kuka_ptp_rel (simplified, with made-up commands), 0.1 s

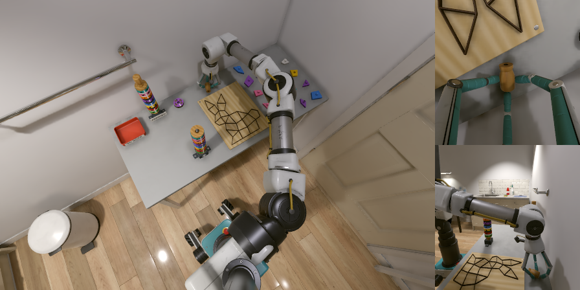R joints 109 48 -123 49 -67 65 151, 751 -466 780, 19 0 -98, 89 42 17, 32, tips 0 -24 200, 19 12 200, -18 11 199. Torso joints 226. Camera 163 -46 1722, 27 -23 -93, -64 -77 0

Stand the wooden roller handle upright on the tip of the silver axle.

GRIP(10.2)
SET_thumb({thumb_x 0.0, thumb_y 2.1, thumb_z -0.6})
SET_index({index_x -2.4, index_y -1.2, index_z -0.8})
SET_middle({middle_x 2.5, middle_y -1.6, middle_z -1.0})
